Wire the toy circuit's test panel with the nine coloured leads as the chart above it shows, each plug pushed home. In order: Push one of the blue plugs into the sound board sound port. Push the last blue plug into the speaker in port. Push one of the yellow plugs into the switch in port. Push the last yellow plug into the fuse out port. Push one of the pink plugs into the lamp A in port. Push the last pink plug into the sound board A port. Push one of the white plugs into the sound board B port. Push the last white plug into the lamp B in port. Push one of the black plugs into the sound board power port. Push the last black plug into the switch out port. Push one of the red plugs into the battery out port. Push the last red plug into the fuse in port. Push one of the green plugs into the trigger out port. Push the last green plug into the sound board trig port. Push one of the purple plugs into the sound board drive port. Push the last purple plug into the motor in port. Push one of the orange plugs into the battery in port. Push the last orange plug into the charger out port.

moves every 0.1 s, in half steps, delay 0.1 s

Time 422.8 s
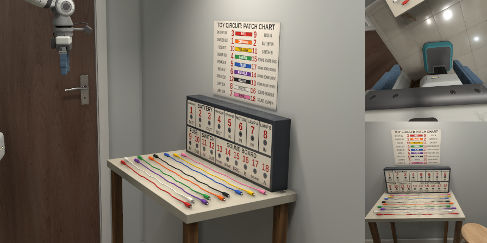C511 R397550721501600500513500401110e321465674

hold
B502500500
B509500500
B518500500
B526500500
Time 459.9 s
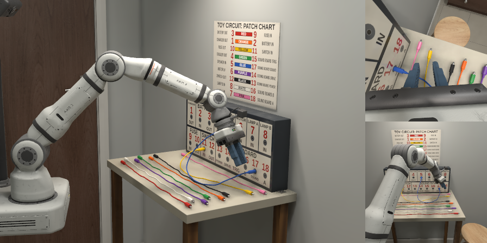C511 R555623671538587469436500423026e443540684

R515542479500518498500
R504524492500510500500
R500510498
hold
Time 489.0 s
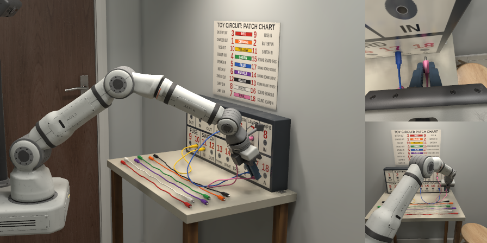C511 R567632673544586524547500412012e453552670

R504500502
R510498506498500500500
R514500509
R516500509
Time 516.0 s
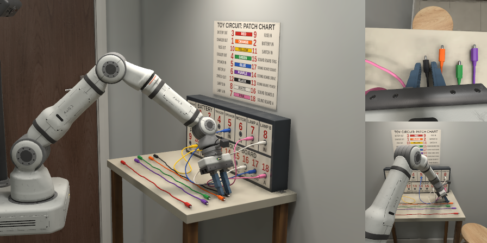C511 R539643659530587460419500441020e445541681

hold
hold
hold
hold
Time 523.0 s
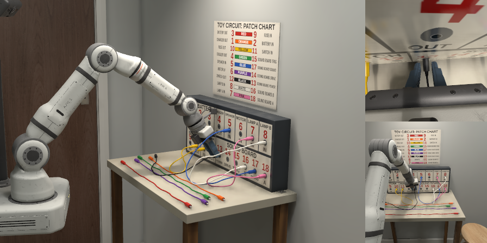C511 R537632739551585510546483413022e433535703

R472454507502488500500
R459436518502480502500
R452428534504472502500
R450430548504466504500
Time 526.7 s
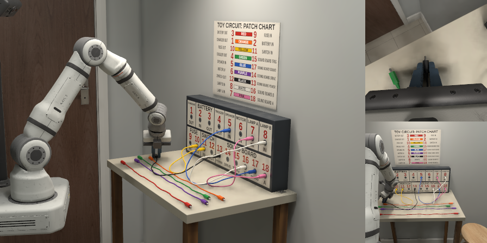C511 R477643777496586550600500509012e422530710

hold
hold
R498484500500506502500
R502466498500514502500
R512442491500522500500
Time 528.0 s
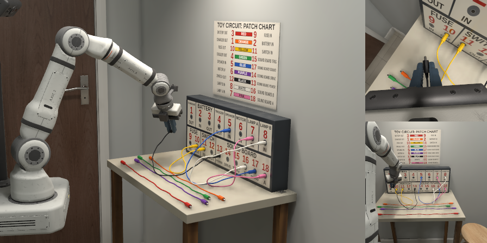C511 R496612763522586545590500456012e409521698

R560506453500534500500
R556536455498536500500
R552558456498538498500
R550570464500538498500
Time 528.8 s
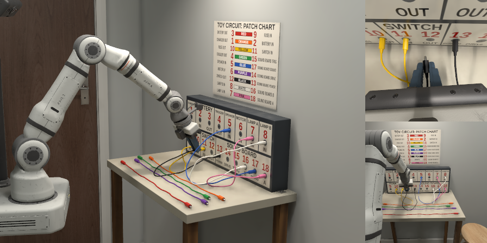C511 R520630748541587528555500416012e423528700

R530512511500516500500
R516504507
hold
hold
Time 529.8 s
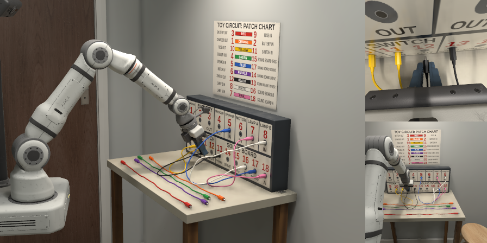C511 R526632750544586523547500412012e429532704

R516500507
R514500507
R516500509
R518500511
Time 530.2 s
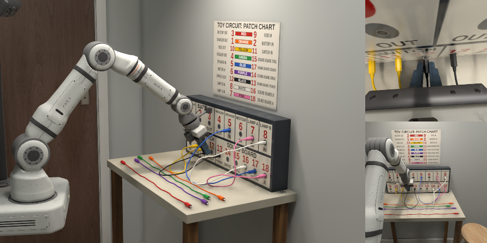C511 R529632751544587523547500412012e431534705

R518500511
R518500509
hold
hold
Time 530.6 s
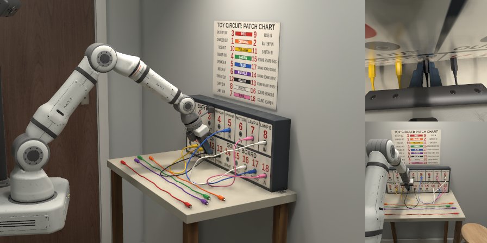C511 R531632752544587523547500412012e432535706

R504500502
R498500500
hold
hold
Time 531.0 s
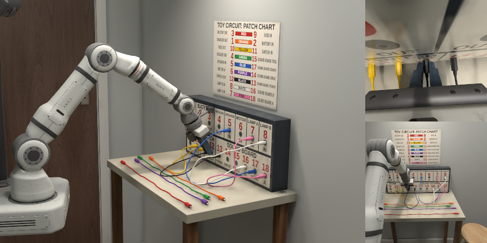C511 R531632752545586523547500412012e432535706

R498500500500500500510
hold
hold
hold
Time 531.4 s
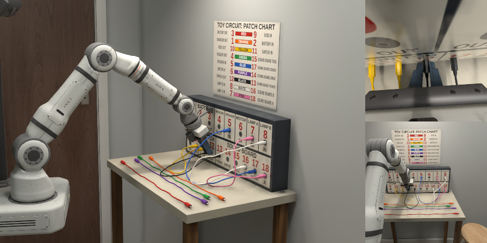C511 R531632752545586523547500412018e431535706

R498496498
R492484496500494500500
R482468493500486500500
R472450491502478500500
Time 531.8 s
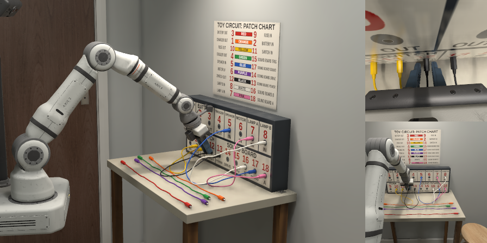C511 R529630752544586525549500413022e431534705

R462438492502472500500
R456430498500468500500
R452430502500464500500
R448436506500462502500
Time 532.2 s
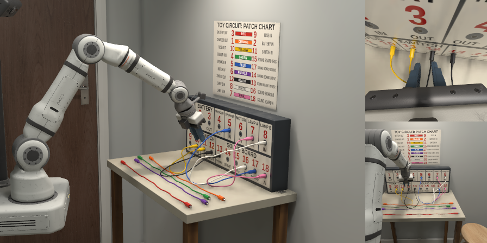C511 R521616751538586534567500426022e422527699

R442446507500464502500
R434460509500464500500
R424472506500464500500
R416484504500464502500
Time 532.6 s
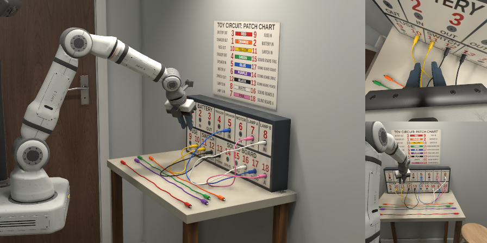C511 R507606752527586543585500447022e413522695

R408494502500464502500
R406504500500462500500
R404510500500462500500
R404518502500464502500
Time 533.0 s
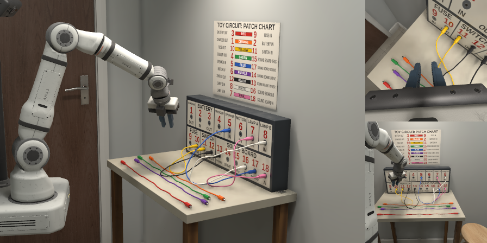C511 R487605752515586549596499472022e402517691

R406524502500464502500
R408530500500464502500
R412536498500464500500
R416542498500464500500
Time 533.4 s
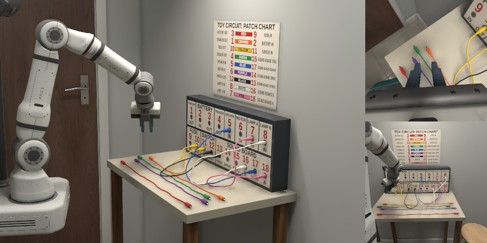C511 R467611753500586551600500499022e394515689

R420546498500464502500
R430550499500464502500
R442550499500464500500
R458546500500466500500
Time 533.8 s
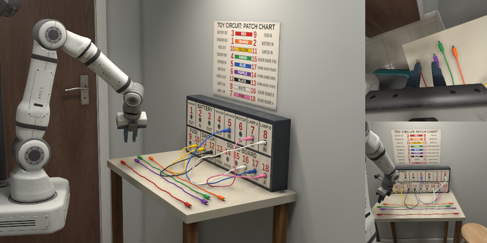C511 R450622752487586549596500526022e392515689

R474542499500470500500
R486532499498478502500
R494520500498486502500
R498510500500494500500
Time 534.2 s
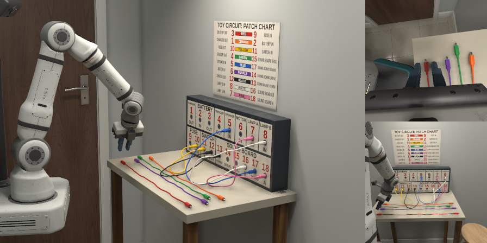C511 R445630752477587545589500545022e398516693

hold
hold
R500500500500500500500
R500502500
R500516500
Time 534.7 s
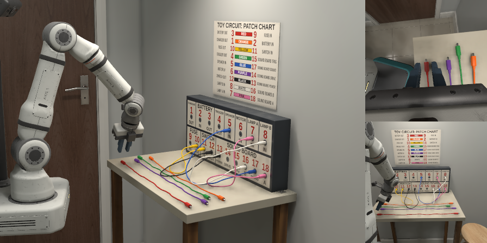C511 R445631752477586545589500546022e399517693

R500532498500498500500
R500544498
R500546498
R498540500
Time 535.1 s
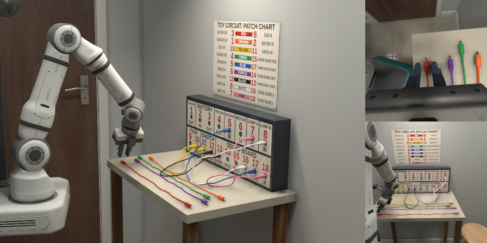C511 R445637752476586544588500547022e404518696

R500528500
R500514500
hold
hold
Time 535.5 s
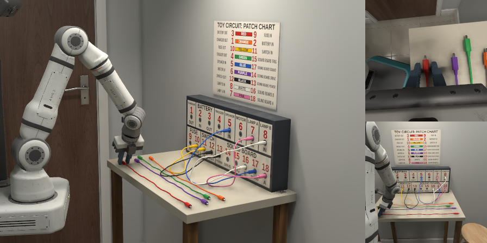C511 R445643752476586544588500547021e408520698

R498500500500500500478
hold
R500500500
hold
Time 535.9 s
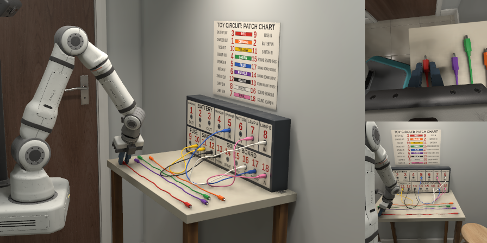C511 R445643752476586544588500547012e408520698

hold
hold
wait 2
R500488500500506500500
R502476500500512500500
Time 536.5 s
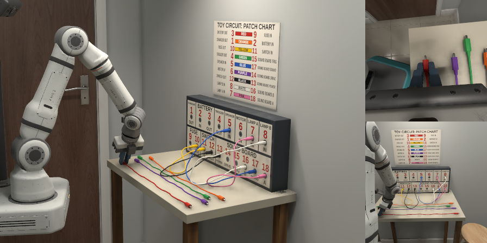C511 R445643752476586544588500547011e408520698

R504462500500522500500
R512452501500528500500
R520444501500532500500
R530444503500536500500
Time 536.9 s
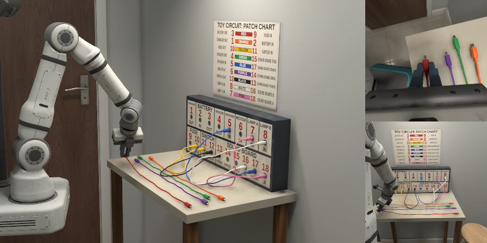C511 R447634752485586548595500531011e401517694

R540446506500536500500
R548448504500536500500
R556450503500536500500
R564450503500536500500
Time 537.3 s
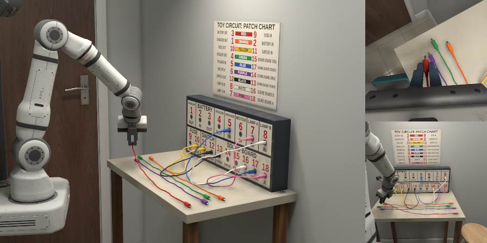C511 R456622753498586550600500503011e393515690

R570452505500536500500
R576454506498536498500
R580454504498538498500
R584456502500538500500
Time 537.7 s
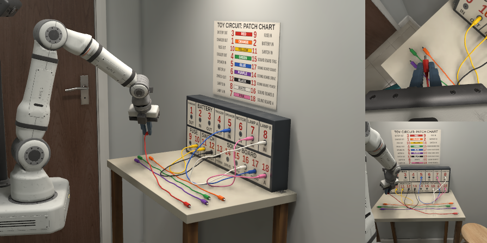C511 R472612754512587548597500476011e393515689

R584460500500536500500
R584466498500536498500
R582474496500538498500
R580480494500538498500
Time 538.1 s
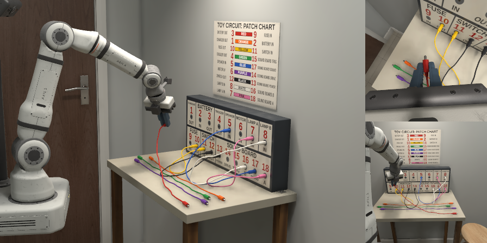C511 R490604754525587543587500450011e398516691

R579488490500536498500
R575496487500536500500
R574500491500536500500
R572504499500536498500
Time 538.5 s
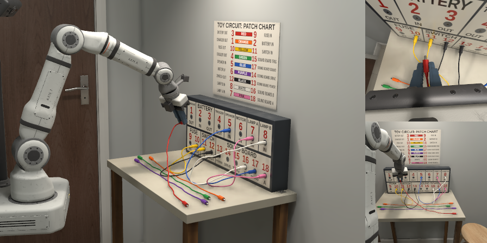C511 R507602751535587535570500428011e406519694

R566506507500534498500
R555506513500530500500
R541504514500522500500
R526502511500514498500
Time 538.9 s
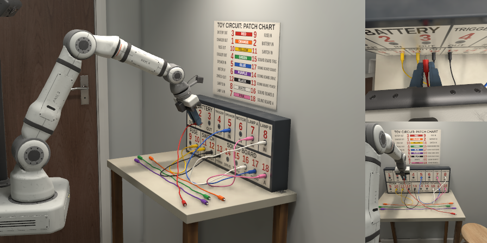C511 R521603753543587526551500414011e415523699

R512500507
R504500502500502500500
hold
hold
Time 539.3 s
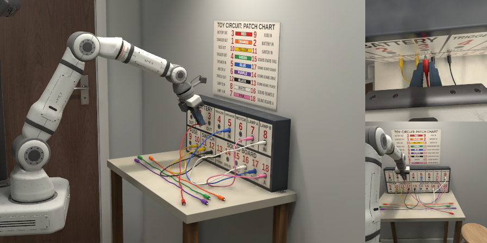C511 R523603754544587524547500412011e418525701

R504500502
R510500504
R514502507
R514502507
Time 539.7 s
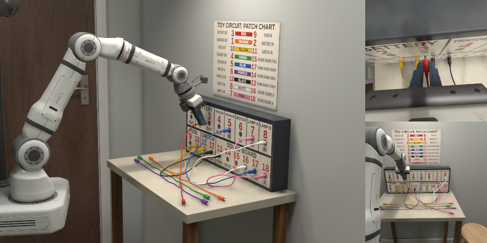C511 R525603755544587524547500412011e419526702

R514500509
R514498509
R518498509
R518498509
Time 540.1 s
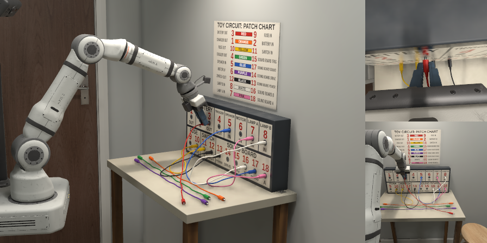C511 R527604756543587523547500412011e421528703

R516498509
hold
hold
R504498502
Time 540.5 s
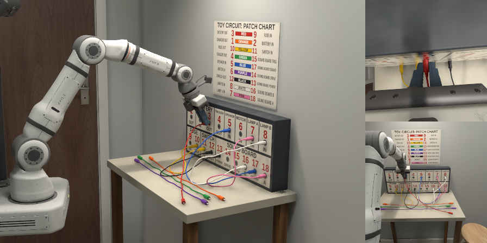C511 R528603757543587523547500412011e423528704

R498498498
R496498498
hold
hold
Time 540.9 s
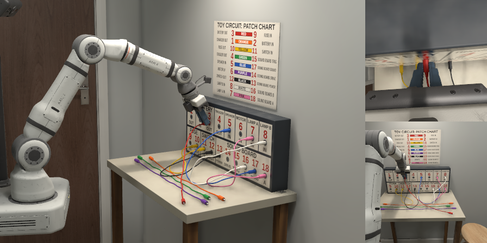C511 R528603757544586524547500412011e422528703

R496498498500500500511
hold
hold
hold
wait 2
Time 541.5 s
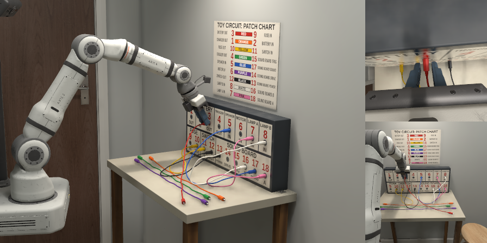C511 R527603757544586524547500412022e421527703

R496492496500504500500
R487478487500510500500
R477466471500518500500
R470462451500526500500
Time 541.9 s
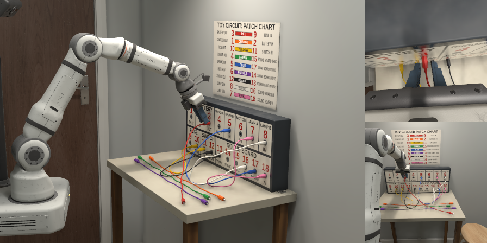C511 R525600755545586522542500409022e419526702

R467470428498534500504
R468482412498536500500
R472494405500538500500
R477504401500538500500
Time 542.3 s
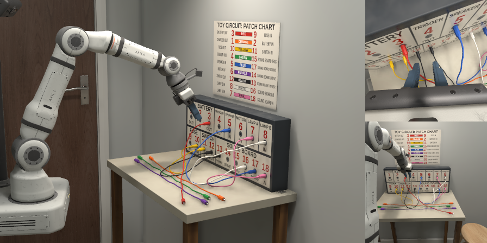C511 R519595738550586509519500402026e410521696

R479510397498538500500
R479514397498538502500
R479516397500540502500
R481518399500540500500
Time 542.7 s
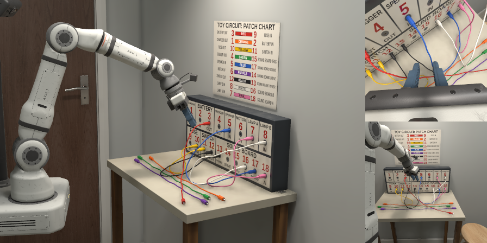C511 R514597716550587495490500401026e403517690

R481520399498538500500
R483522399498538500500
R483526399498538502500
R485528399500538502500
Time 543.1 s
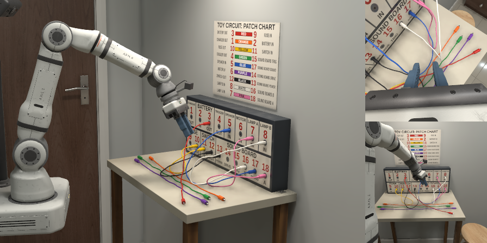C511 R510602694547586481462500408026e399516686

R485530401500540500500
R484532403498540500500
R486536403498538500500
R486540403500538500500
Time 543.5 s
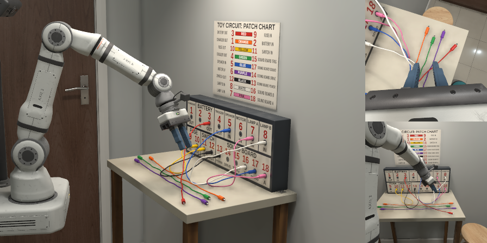C511 R507609672539587468436500423026e401516683

R488544407500538500500
R488548411498538500500
R490554419498536500500
R491558434498534500500
